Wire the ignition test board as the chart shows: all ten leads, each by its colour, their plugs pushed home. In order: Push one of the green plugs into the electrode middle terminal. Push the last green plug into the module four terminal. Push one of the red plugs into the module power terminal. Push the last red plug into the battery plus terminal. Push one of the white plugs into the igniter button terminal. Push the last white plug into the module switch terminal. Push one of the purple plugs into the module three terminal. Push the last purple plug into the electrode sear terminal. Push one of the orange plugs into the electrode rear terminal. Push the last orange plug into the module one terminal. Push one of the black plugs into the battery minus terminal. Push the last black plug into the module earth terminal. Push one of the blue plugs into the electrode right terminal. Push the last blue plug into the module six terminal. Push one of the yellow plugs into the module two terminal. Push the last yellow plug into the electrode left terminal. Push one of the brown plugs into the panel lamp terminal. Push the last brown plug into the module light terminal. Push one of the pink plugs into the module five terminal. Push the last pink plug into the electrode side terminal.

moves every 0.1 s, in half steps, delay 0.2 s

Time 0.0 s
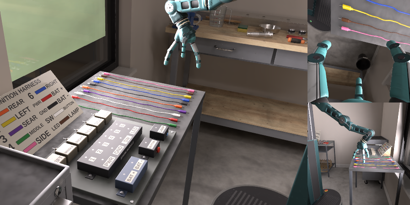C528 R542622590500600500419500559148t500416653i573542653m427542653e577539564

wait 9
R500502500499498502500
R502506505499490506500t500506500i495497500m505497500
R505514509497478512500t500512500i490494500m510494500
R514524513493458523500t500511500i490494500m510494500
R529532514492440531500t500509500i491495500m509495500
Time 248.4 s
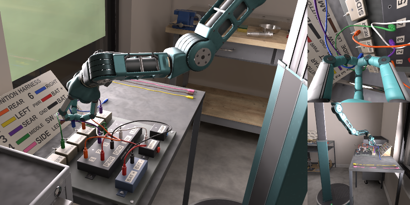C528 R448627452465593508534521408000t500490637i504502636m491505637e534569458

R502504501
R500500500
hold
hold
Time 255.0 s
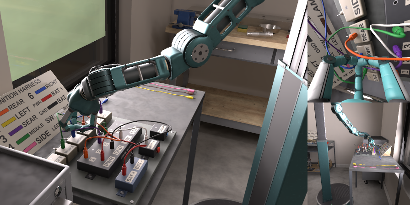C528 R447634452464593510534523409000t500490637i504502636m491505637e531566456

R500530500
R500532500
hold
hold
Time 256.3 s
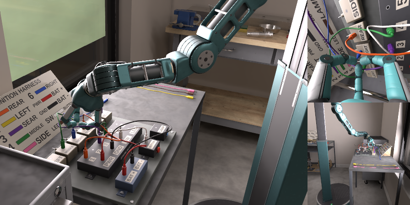C528 R452627451462592509531522408013t500485636i512507636m487507636e539573459

R473438518446558552500
R455450538437570561500
R446464552437572563500
R446478567437574561500
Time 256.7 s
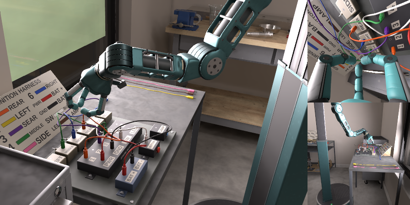C528 R449613453438579499498497400013t500484636i513507636m487508636e544577464

R451486579437578561500
R462490593440580560500
R473492602441580558500
R487494609441582558500
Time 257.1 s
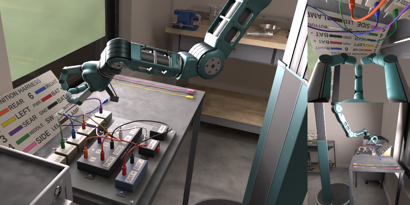C528 R437607470411543515459440431013t500484636i513507636m487508636e544578469

R499496613441584558500
R512498613440584555500
R523498609441586554500
R535500603442586552500
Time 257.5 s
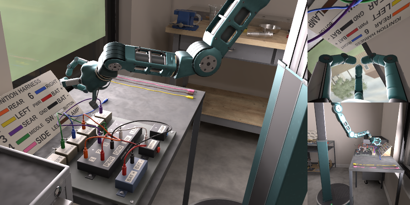C528 R436606492416524549464409482013t500484636i513507636m487508636e542578474

R543502596443588550500
R550506584442588547500
R552508572442588547500
R551510556442588547500
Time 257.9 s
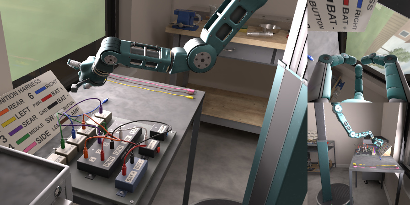C528 R445606515454529584511408538013t500484636i513507636m487508636e539576478

R549514541441590545500
R544522523439590544500
R537530511440588542500
R526546497443582539500
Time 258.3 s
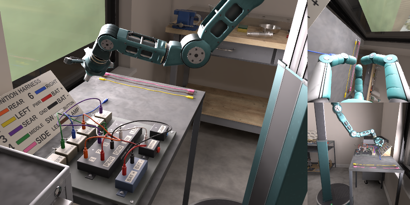C528 R455610524491554584559436548013t500484636i513507636m487508636e536574483

R516560490449572533500
R508568488465550521500
R502566492481526511500
R501550494493510505500
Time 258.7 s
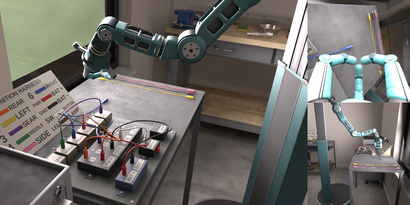C528 R461621523512583555593470524013t500484636i513507636m487508636e535573488

R501532498
hold
R500504500
hold
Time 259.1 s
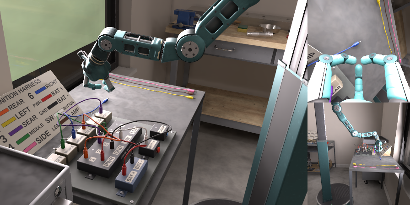C528 R461630522514586549595474518013t500484636i513507636m487508636e535573488

hold
R497510507500498500500
R495522515500496500500
R493536523500496500500
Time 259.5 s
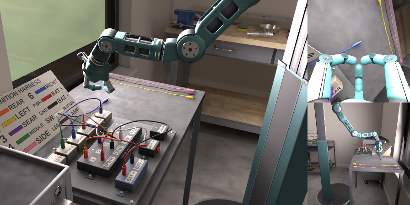C528 R460631523513586550595475519013t500484636i513507636m487508636e535573488

R490546526500496500500
R489558528500496500500
R489562528500494500500
R498554523
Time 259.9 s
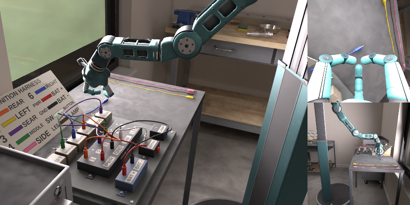C528 R458640528512586550594474521013t500484636i513507636m487508636e531570491

R504540520
R508530515
R507522512
R505514509
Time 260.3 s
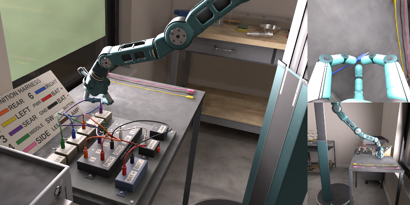C528 R458649532512586550594474523013t500484636i513507636m487508636e525564495

R503508508
hold
hold
hold
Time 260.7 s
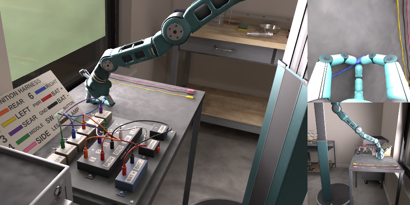C528 R459651534511586550594474523013t500484636i513507636m487507636e524562496

Rt500505500m504498500
hold
Rt500505500m504498500
Rt500500499i497498498m502499498
Rt500502497i493496495m506497495
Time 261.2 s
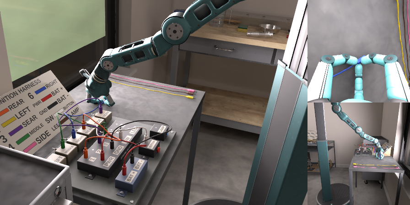C528 R459651534511586550594474523009t500489636i513508636m489506637e524562496

Rt500500498i495497497m503499497
Rt500501499i498499500
Rt500502498m503498497
Rt500504498i499500502m505497497
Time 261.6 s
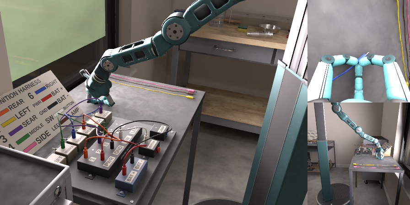C528 R459651534511586550594474523005t500488635i509505633m490506636e524562496

R500498500i499499501m505496496
R500488500t500505497m506496495
R499476502i498498500m507495494
R500464500m506495495
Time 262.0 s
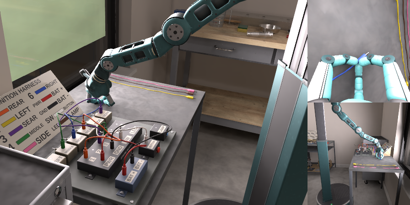C528 R459650534511586550594474523005t500489636i508505634m490505636e525564495

R500452500t500505498i496497498
R500452500m507496496
R500460500t500505497
R502476501
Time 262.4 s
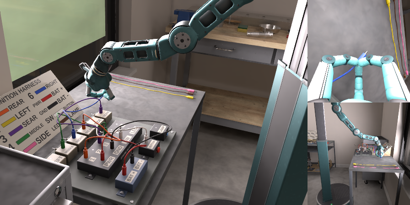C528 R459641534511586550594475523001t500490636i506503633m491505636e531569494

R502490501t500506497i496498498m508495495
hold
hold
R498498499
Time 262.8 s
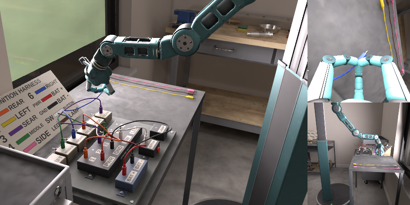C528 R459639534511586550594474523001t500490636i506503634m491505637e532570494

hold
hold
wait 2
Rt500507496i496498501m509495494
hold
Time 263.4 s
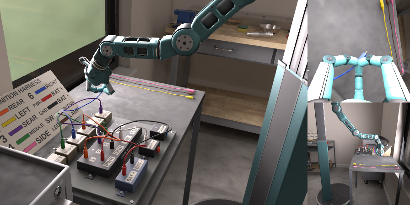C528 R459638534511586550594474523001t500490637i506503634m491505637e532570494

hold
Ri496498501
Rm509495492
hold
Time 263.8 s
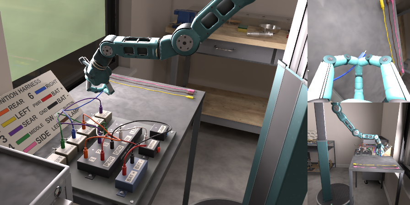C528 R459638534511586550594474523001t500490638i505503636m491505638e532570494

hold
hold
hold
hold
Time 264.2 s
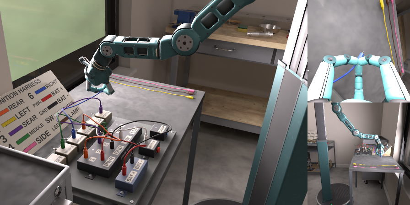C528 R459638534511586550594474523001t500490638i505503638m491505638e532570494

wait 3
R502486501t500505497i494497495m506497496
R501468498t500508495i490494492m509495493
R502438492497500501500t500510492i487492488m513493489
R507418481490500502500
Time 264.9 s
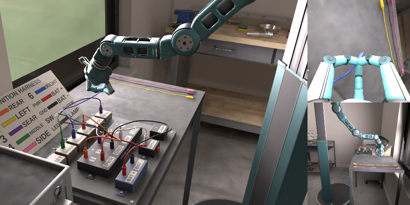C528 R459635534511586550594474523000t500490638i505503637m491505638e533571494

R515408456478502505500t500511491m514492488
R524412432468502507500t500512491i486492488m515491487
R532426406458502509500t500513490i484491486m517490485
R537444391448502511500t500514489i484491485m517490484
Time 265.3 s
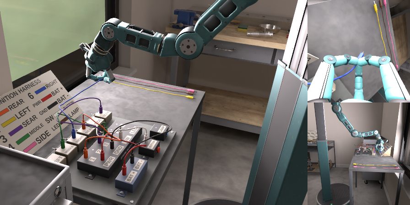C528 R462618525508592538595481526000t500490638i504503637m491505638e537574493

R541462382444502511500
R543478379441502512500
R542498376439500511500
R540520380441500512500
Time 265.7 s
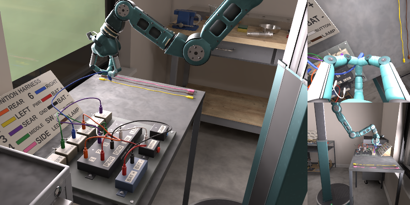C528 R469609504501600507596497529000t500490638i504503637m491505638e545579491

R533550398448502511500
R526572424461502508500
R515578456476502504500
R508570479t500512490i486492487m516491486
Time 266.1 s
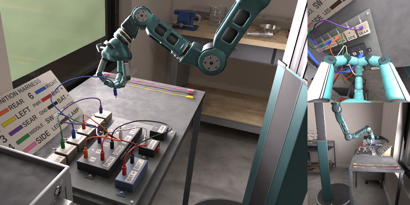C528 R477615481494595470595515526000t500490638i504502637m491505638e559585488

R501552494t500511491i487492489m514492488
R500532500499500502500t500510492i488493490m513492489
R500514500
hold
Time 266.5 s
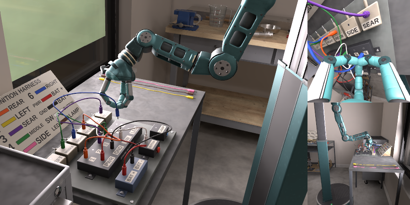C528 R478628476493593463595517525000t500490638i504502637m491505638e563586487

R500500500
hold
hold
R500500500495500502500
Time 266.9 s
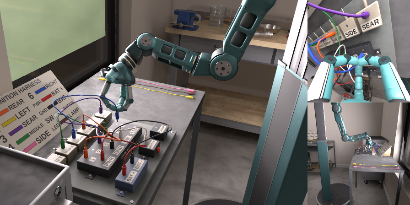C528 R478629476492593463595518525000t500490638i504502637m491505638e563587487

R499502502490500502500
R501504503486500502500
R499502502488500503500
R499504502
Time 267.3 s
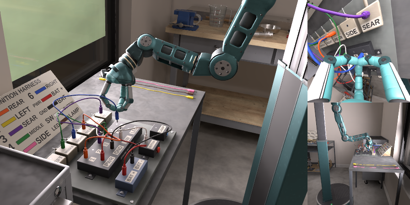C528 R478629476491590457595521524000t500490638i504502637m491505638e563587487

R500506500497500501500
R502508496
R502510496
R501510498
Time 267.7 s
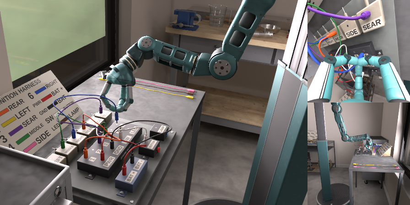C528 R478631476490588454595522523000t500490638i504502637m491505638e563587488

R500510500
R500510500
R500512500
Rt500511491i486492488m515492487
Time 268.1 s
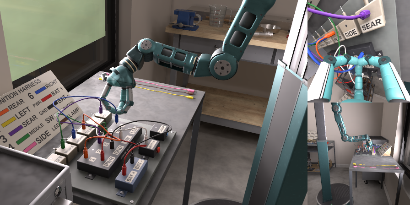C528 R478633476490588454595522523000t500490638i504502637m491505638e563587488

Rt500513490i485491487m516491486
Rt500514489i484491485m517490484
R500504500
R500506500
R500512500
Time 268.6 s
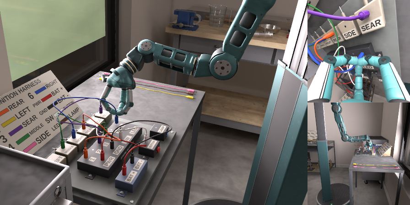C528 R478633476490588454595523523000t500490638i504502637m491505638e563587488

R500520500501500498500
R502526501
R501528498
R500530500
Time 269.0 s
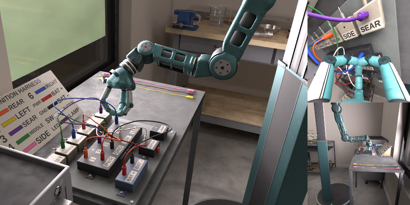C528 R478634476490588454595523523000t500490638i504502636m491505638e563586488

R500532500
R500532500
hold
hold
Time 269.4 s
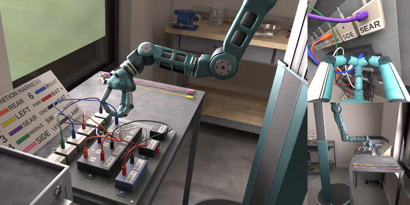C528 R478636476489588454595523522001t500490637i504502636m490506638e563586488

hold
R501512498501500498500t500514490i485491487
R501498503t500510492i490494491m514492488
R501482512500500500500t500501496i501500497m505497494
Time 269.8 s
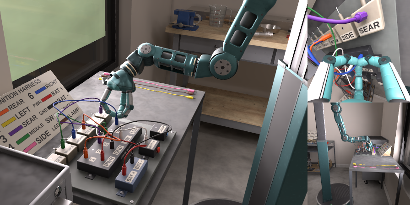C528 R478636476489588454595523522001t500490637i504502636m489506638e563587488

R504462524502498501500t500496499i508505500m498501498
R512434554513494506500t500495500i509505501m497502499
R520418578526486510500
R522424597549472517500
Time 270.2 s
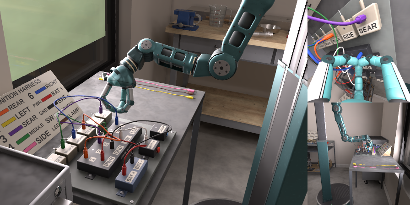C528 R479629482489589457594523525008t500487636i510505635m489506636e564587489

R519442607573458524500
R517462608587446526500
R518476602593440525500
R517488595592434522500
